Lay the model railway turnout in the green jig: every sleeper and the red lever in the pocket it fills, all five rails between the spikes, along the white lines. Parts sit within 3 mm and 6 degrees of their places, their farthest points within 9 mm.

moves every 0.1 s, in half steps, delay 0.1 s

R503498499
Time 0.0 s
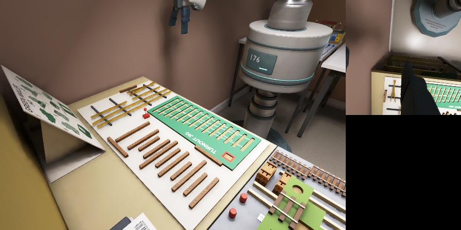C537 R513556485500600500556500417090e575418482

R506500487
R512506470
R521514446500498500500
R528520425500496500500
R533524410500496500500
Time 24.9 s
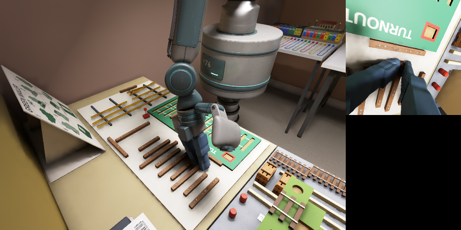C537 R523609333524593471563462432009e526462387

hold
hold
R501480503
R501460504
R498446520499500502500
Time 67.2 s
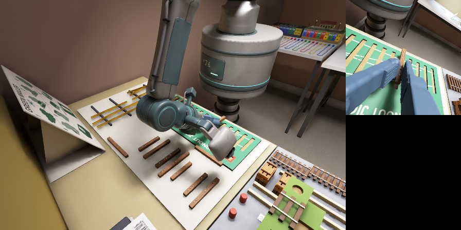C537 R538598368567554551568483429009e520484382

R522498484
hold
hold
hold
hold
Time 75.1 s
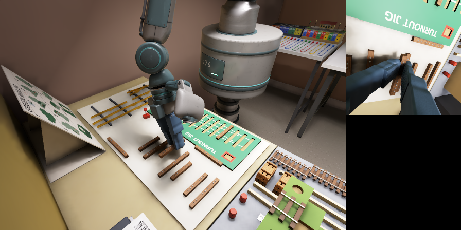C537 R507599346524592470562462432008e516455398

R589494564505500497500
R590498566
R589500564505500497500
R587498563
R582502559503500497500
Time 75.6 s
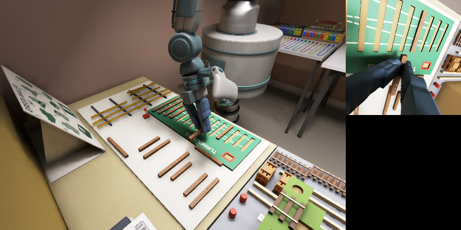C537 R529598362525593474562464430008e524446399

R573504554503498497500
R556510541
R539512529503500499500
R520510517
hold
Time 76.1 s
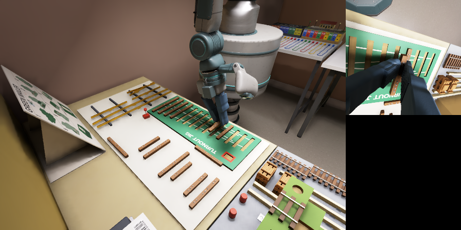C537 R544601373527593477562465430008e530445396

hold
hold
R502510507503498499500
R505522510504496499500
R503524509
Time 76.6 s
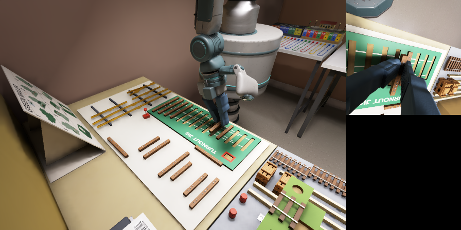C537 R544602374528594478562465430008e530446395

R503516505
R499508504
R499504504
hold
R499500502
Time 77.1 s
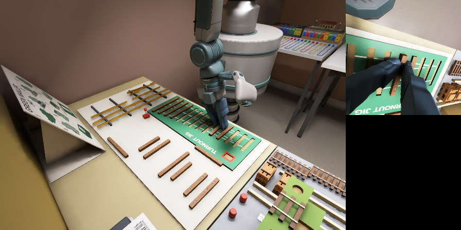C537 R545606374528594479563466430008e529450393

hold
R498500499
hold
R499498502
hold
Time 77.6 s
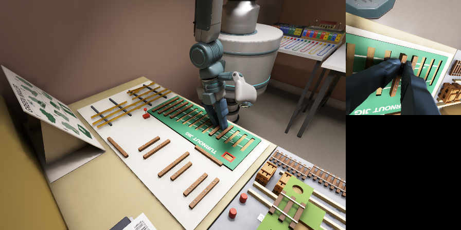C537 R544606374528594479563466430008e529451392

hold
R499498502499502502505
hold
hold
hold
R501496503
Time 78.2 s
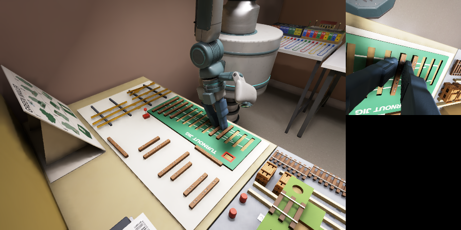C537 R544606374527594479563466430013e529451392

hold
hold
hold
R501484503
R500470500
R488464490
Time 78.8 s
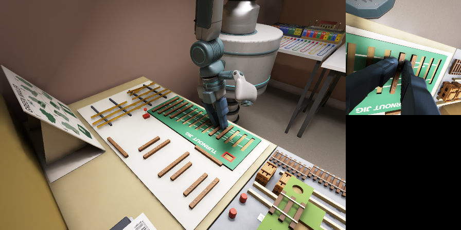C537 R544604374527594479562466430013e529450393

R474468477498500499500
R452476458496500499500
R439484441494500500500
R432492435494500500500
R431496434493500502500
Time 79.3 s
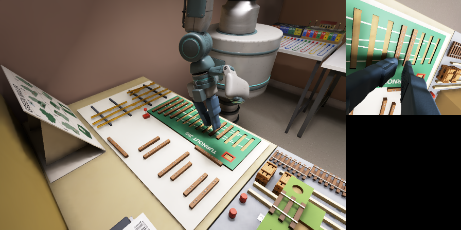C537 R534599363527593476562464431013e528445397

R431496434493500502500
R432498435493500502500
R438500438493500502500
R443506447
R458512460496502501500
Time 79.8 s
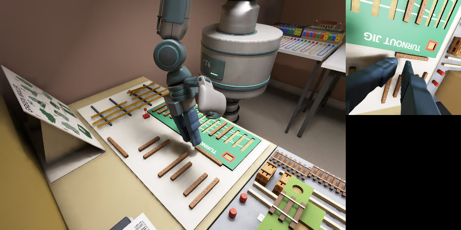C537 R516599346526592471563461433013e521452397

R474516475
R488510490497500501500
R496502499497500501500
hold
hold
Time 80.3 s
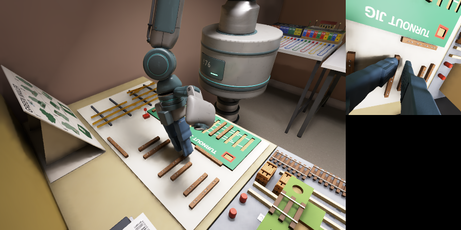C537 R511602341526592469563460433013e518457395

R501508503502500501500
R501520504504500501500
R501528504
R501526504
R501516504
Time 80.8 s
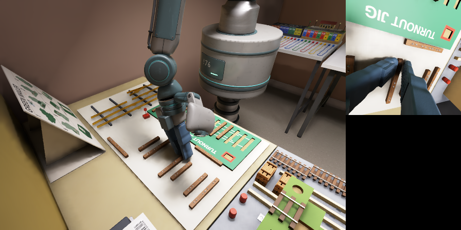C537 R511607341525592471563462432013e518460393

R499508504
hold
hold
R502502501
R502502501500500500497
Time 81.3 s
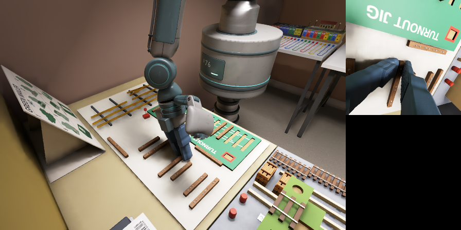C537 R511608342525592471563462432012e517462393

hold
hold
R502500501497500501497
hold
hold
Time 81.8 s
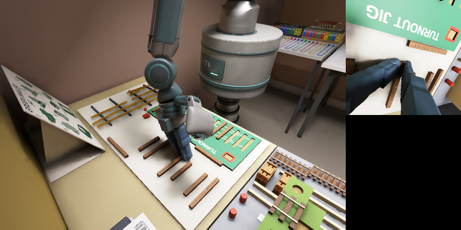C537 R511609342525593471563462432008e517462393

R502480501
R503458505
R506446521
R511452543500500500500
R521468574503500499500
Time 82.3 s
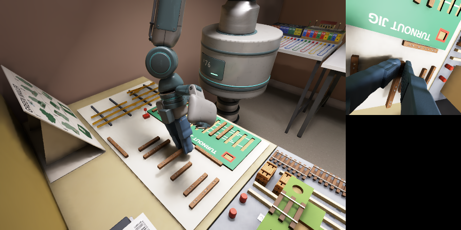C537 R512601344524593471563462432008e519456395

R528482597
R532494611503500499500
R532498613504500501500
R534500613
R534500611504500499500
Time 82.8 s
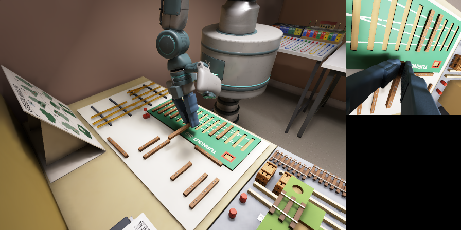C537 R519598369524593473563464432008e518446404

R534502613504500499500
R532502611
R530502604504500501500
R526504592
R520512571504498501500
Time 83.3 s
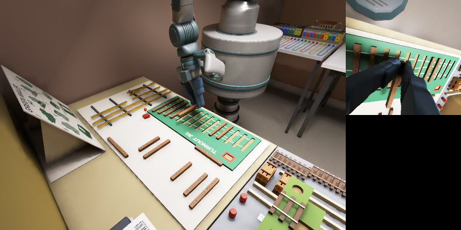C537 R527598397524594475563465430008e512442412

R513516550
R509510526
hold
hold
hold
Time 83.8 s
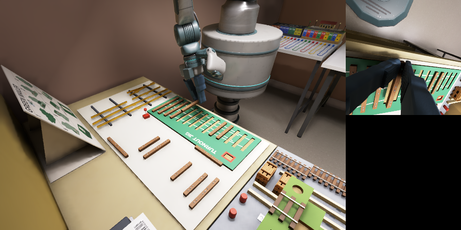C537 R530600406525594477563466430008e507445415

hold
hold
R502500501
hold
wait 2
R506510502504500499500
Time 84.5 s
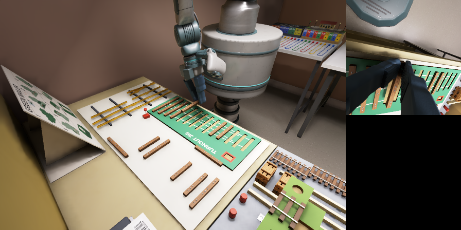C537 R530601406525594477563466430008e507445415

R510522503509498499500
R508524502509498499500
R503518503
R499510504
hold
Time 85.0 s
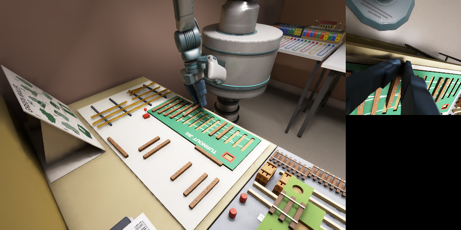C537 R531605406526595482564469429008e507449411

R501502503
hold
R500500500
hold
R500498500
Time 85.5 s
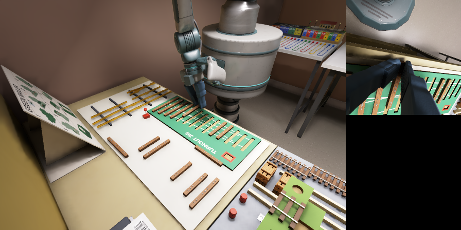C537 R530606406526595482564469429008e506450411

hold
hold
R502498501500500500507
hold
hold
hold
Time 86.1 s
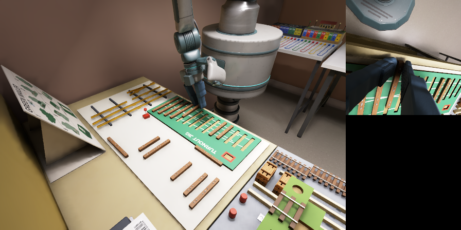C537 R530606406526595482564469429015e506450411

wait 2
R516498516
R531496529
R537496535
R533496529499500502500
R530498512497490503500
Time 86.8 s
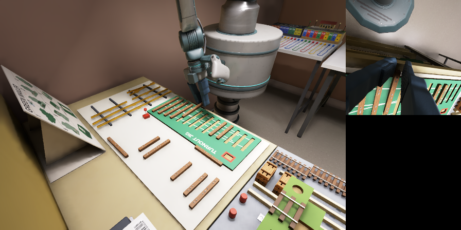C537 R535606410526595482564469429015e506451410

R524500491494482506500
R509502480496484505500
R489502476
R475500473
R470498474
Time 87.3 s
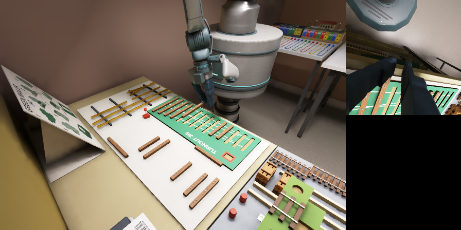C537 R538606408525595482571470437015e509452406

R477498480
R487498488
R494498494
R499498497498500499500
R501496503
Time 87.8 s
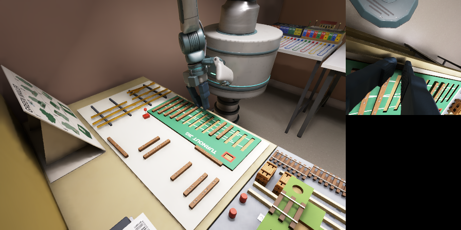C537 R533606403525595482571470436015e509450407

R503496503
R505496504
hold
hold
hold
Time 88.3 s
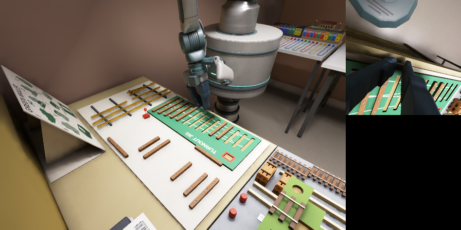C537 R534606404525595481571469437015e509450407

R501484503
R501472498
R495466482500502500500
R489468457498502499500
R479478426496504499500
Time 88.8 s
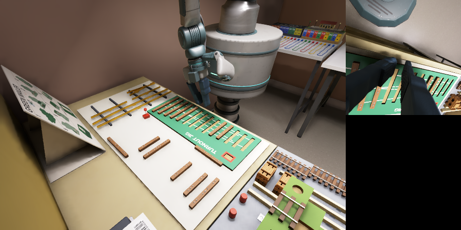C537 R533601401525595481570469436015e512446409

R473488406496504499500
R470494396494504498500
R468494396494504498500
R468496396494506498500
R468496396494506498500
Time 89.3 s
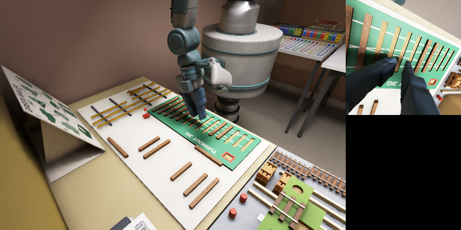C537 R525599375524594477568466435015e519444405

R468496396494506498500
R466494395494504500500
R468496396494504500500
R467496397494506500500
R471500405494506498500
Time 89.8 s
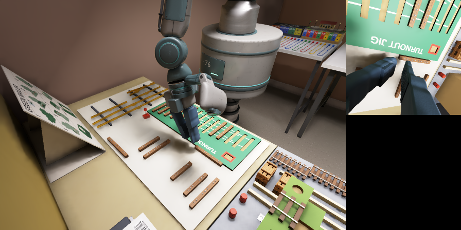C537 R516599348524593472565463434015e521450398

R474504416494504500500
R480512437
R487516460496502501500
R493510481
hold
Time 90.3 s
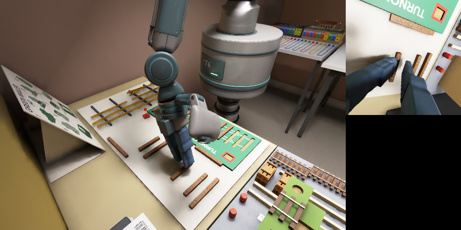C537 R511602330523592468563461433015e521459391

hold
hold
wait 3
R501496504
hold
hold
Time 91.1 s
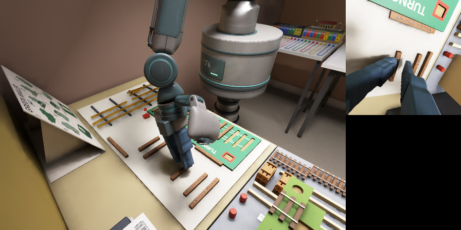C537 R511602330523592468563461433015e521460391

hold
R501510503502502501500
R501522503504502499500
R501528504
R499524504
R499516504
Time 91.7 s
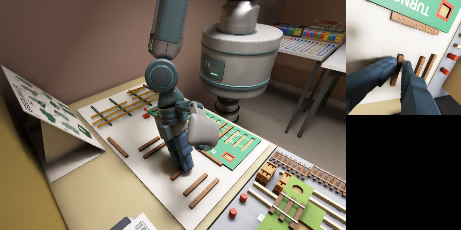C537 R511606330523592470562462432015e520463390

hold
R501504503
hold
R502504501500500500495
hold
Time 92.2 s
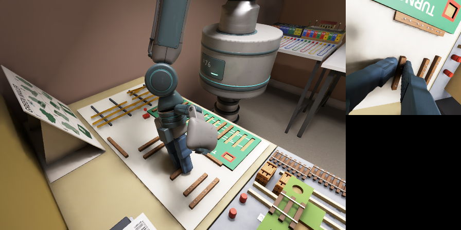C537 R511608330523593470562462432014e520465389

hold
hold
R501500503498500499497
hold
hold
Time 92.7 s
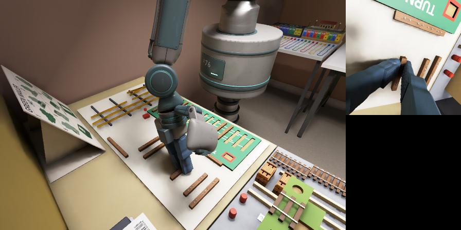C537 R511609330523592470562462432008e520465389

R501478503
R503458505
R516448509502500501500
R534456517
R560470529503500499500
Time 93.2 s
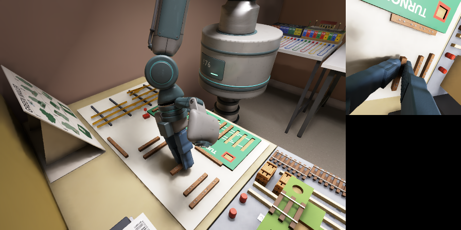C537 R512602331523592470562462432008e521460391

R580480538503500497500
R591490543503500497500
R591496543503500497500
R593500544504500495500
R593498544
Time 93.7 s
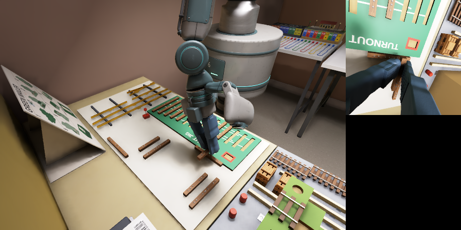C537 R531598340525593472561463430008e532450391

R593498544503498497500
R591498543505498497500
R584502539506500495500
R575504536
R558508529
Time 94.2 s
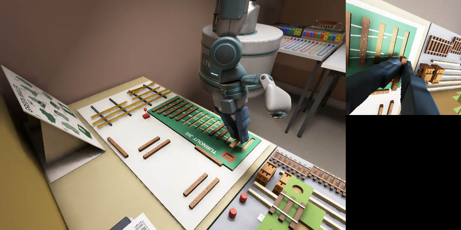C537 R554598351527593476561464429008e544446389

R540510521501500498500
R520508510
R507502504
hold
hold
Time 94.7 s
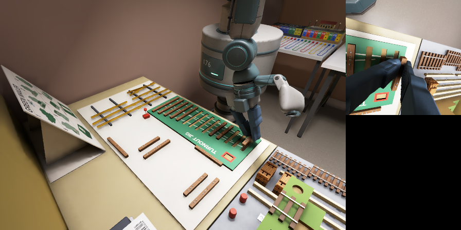C537 R563601355528593477560464429008e549447387

R503512505503496499500
R502526507504496499500
R500526506504498499500
R501516504
R501508504
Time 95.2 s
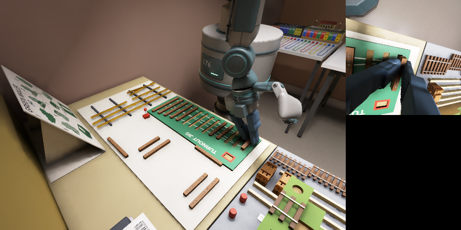C537 R563605355529594480561466429008e549451385

R499504504
hold
R499500502
hold
R499500502
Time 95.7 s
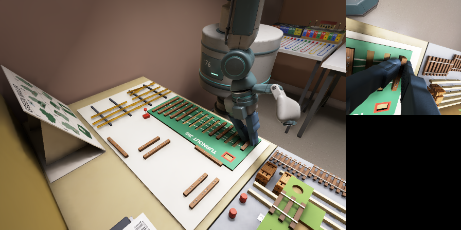C537 R563606356529593480561465429008e548452384

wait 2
R499498502
R499496502
hold
R501498503
hold
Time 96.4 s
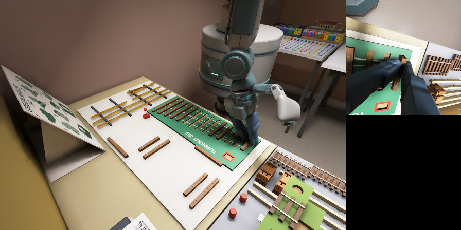C537 R563606355529593480561465429008e548452384

R499498502
hold
hold
R499498502500500500505
hold
hold
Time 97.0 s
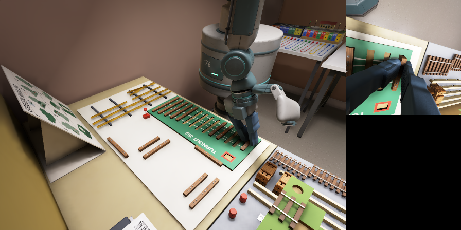C537 R563606355529593480561465429008e548452384

hold
hold
hold
R501484504
R499470504
R480462504
